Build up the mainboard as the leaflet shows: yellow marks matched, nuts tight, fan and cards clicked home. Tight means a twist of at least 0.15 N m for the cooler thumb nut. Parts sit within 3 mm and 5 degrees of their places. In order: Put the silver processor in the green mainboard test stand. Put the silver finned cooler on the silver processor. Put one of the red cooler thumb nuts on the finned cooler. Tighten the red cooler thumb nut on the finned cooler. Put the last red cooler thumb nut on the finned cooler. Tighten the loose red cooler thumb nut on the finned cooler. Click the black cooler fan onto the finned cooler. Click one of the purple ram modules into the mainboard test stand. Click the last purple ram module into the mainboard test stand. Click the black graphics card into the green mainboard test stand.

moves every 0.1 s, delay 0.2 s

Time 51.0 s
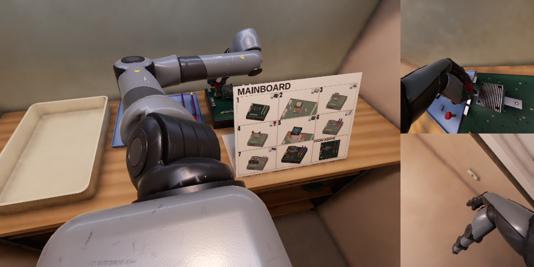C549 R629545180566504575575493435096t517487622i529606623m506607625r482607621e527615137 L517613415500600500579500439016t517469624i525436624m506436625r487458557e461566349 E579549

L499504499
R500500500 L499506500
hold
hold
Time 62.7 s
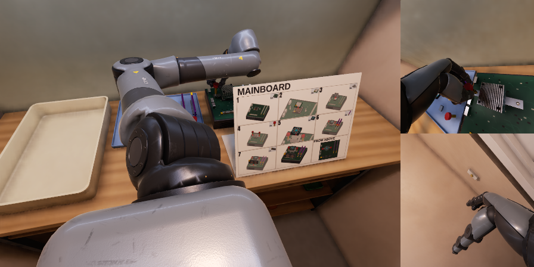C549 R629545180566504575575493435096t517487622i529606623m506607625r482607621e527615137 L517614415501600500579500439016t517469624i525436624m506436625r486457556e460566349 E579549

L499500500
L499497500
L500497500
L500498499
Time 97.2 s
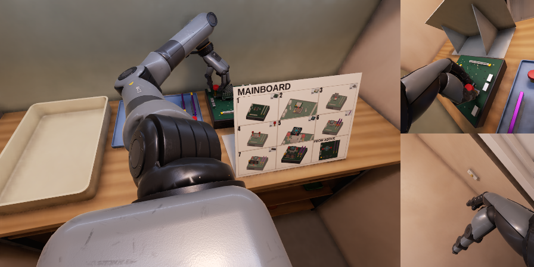C549 R629545180566504575575493435096t517487622i529606623m506607625r482607621e527615137 L516616415499600501409499541021t522473624i525435624m506435625r486457556e461572348 E579549

Lt495504500i500497500m500496500r500503506
Lt496502500r500502506
R500500500 L499500500t498500500r500501505
Lt500499500
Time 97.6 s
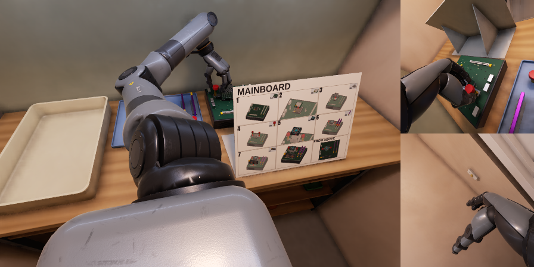C549 R629545180566504575575493435096t517487622i529606623m506607625r482607621e527615137 L517616415499600501409499541031t517478623i526430624m506430625r487460563e461572348 E579549

hold
Lr500500501
Lt500499500
R500500500 L500500500500499500500
L500500500500495500500
L501500500500489500500
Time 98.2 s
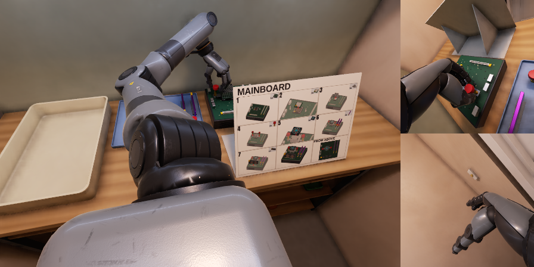C549 R629545180566504575575493435096t517487622i529606624m506607625r482607621e527615137 L516616415499600501409499541030t517477623i526430624m506430625r487460566e461572348 E579549

L501500499501480500500
L500500499501470500500
L500499500500459499500
L500499500500453499500t500497500i500502500m500504500e468505474
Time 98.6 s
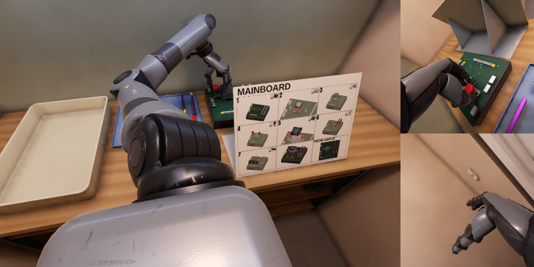C549 R629546180566504575575493435096t517487622i529606623m506607625r482607621e527615137 L517617415499600501402499519030t517476623i526430624m506430625r487460566e453575342 E579549

R500500499 L500499499500457499500t500496500i500504500m500505500
L501500499501466499500t500496500m500505500
L501501500501478499500t500499500i500504500m500505500
L501501500500488500500t500501500i500504500m500505500
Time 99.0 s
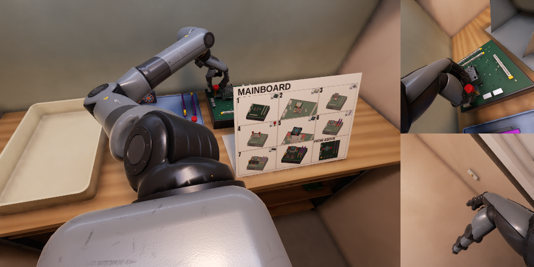C549 R629545180566504575575493435096t517487622i529606623m506607625r482607621e527615137 L517616415499600500407499462025t517475623i525432624m506433625r487460566e444576335 E579549

L501501500500499500500i500504500m500505500
L501500500500509500500i500504500m500506500
L500500500500520500500i500504500m500500499
L499501500500530501500i500504500m500499499
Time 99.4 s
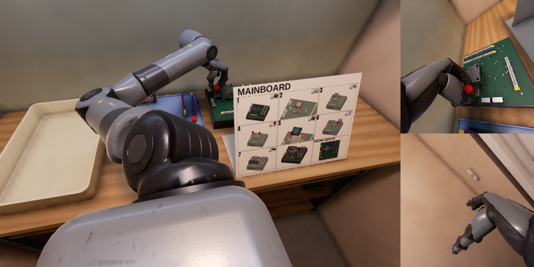C549 R629546179566504575575493435096t517487622i529606623m506607625r482607621e527615137 L517616415500600501417500444021t516475624i525437624m506439625r487460566e442577332 E579549

L499501500499541501500
L499500500499548500500t501488498i500504499m500508498r500499499
L500499500500543500500t502477494i499510496m500513496r500500497
L500499500500534500500t503470490i499514494m500514494
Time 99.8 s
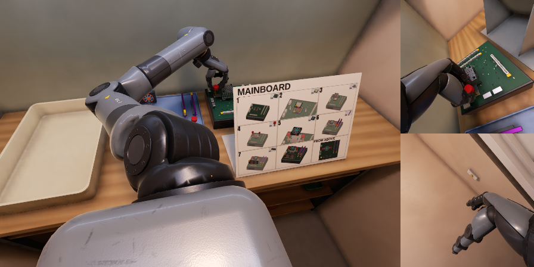C549 R629546179566504575575493435096t517487622i529606623m506607625r482607621e527615137 L517617415499600501400499494020t517476624i525440625m506439624r487460566e451575341 E579549

L500499500500523500500t501471490i499514494r500500497
L500499500500513500500t499471490i499516494m500513494r500500497
L500499499500506501500t497472490r500500497
Lr500500497
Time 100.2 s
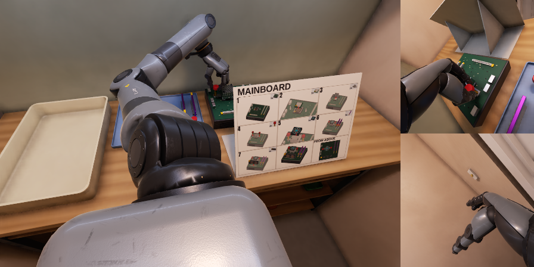C549 R629545179566504575575493435096t517487622i529606623m506607625r482607621e526615137 L517617415500600501407500536014t521472624i525439625m506443624r487460563e459573346 E579549

hold
Lt495472489r500499497
Lt497480494i499512496m500509496r500500499
L501499500500499500500t499494499i500503499m500503499r500500501
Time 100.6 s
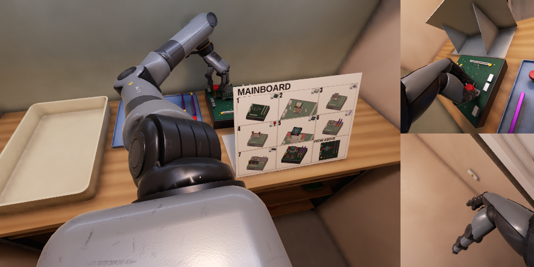C549 R629545179566504575575493435096t517487622i529606624m506607625r482607621e527615137 L517616415500600501408499540014t521472624i525439625m506443624r487460559e460572347 E579549

Lt500501500i500499500m500499500
L500499499500501500500t500501500i500499500
L499498499500502500500t499501500i500498500m500498500
L499491500t499502500i500498500m500498500
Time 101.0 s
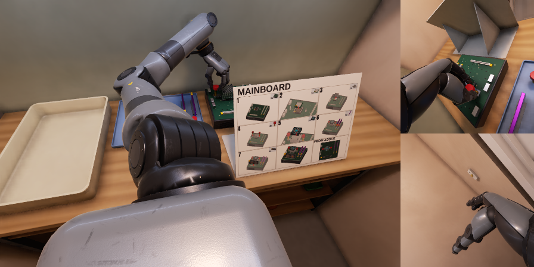C549 R629545179566504575575493435096t517487622i529606623m506607625r482607621e527615137 L517616415500600501408499539017t522474624i525438625m506443625r487460559e460572347 E579549

L499484499500499500500i500497499m500498499
L496481495500493500500t498507499i501492499m500488499r500500503e486493495
L492482490500487500500t497506499i501491500m500487500r500500505e475497487
L488488486500480500500t497502500r500500505
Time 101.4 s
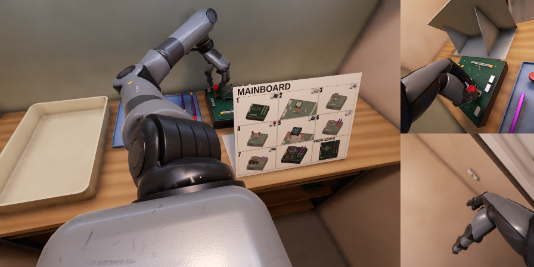C549 R629546179566504575575493435096t517487622i529606623m506607625r482607621e526615137 L516613415500600501408499540021t521476624i525436625m506440624r487459560e460571347 E579549

L486495483500475500500t497499500
L485499481500472499500r500500502
L485501479500470499500e471524462
L485503479499469499500r500500501e481535460
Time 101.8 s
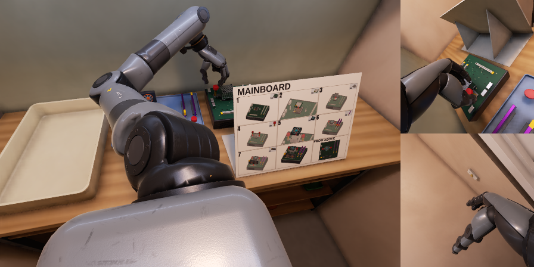C549 R629546179566504575575493435096t517487622i529606623m506607625r482607621e527615137 L512608409499600501401499513036t518480624i526427625m506427624r487460565e447572339 E579549

L485506479499469499500e486532460
L486508480500469500500e487525460
L486509480500469500500e494528461
L486511480499469500500e498526462
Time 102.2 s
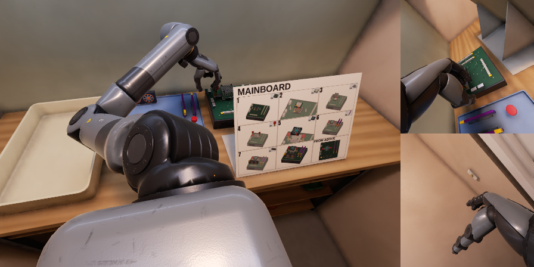C549 R629546179566504575575493435096t517487622i529606623m506607625r482607621e527615137 L505609399500600501408500461036t517479623i526427625m506427624r487460566e435587317 E579549

L487513480499470500500e498519463
L488515482500472500500
L489517483500474500500
L492518486499478500500
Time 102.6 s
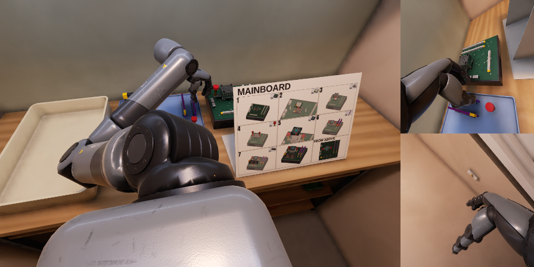C549 R629545179566504575575493435096t517487622i529606623m506607625r482607621e527615137 L499613391500600500431500427036t517479623i526427625m506427624r487460566e435595304 E579549

L494519490499483501500
L496518494500489501500
L498515497500494500500
L499508498
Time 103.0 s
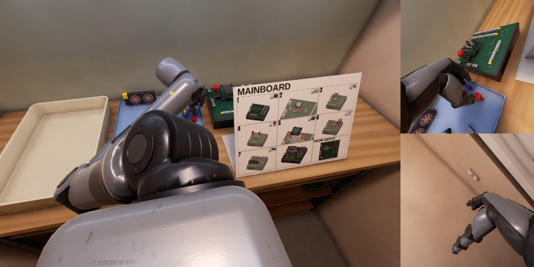C549 R629546179566504575575493435096t517487622i529606623m506607625r482607621e527615137 L495622385500600500461500408036t517479623i526427625m506427624r487460566e437602291 E579549

hold
hold
hold
L499503500
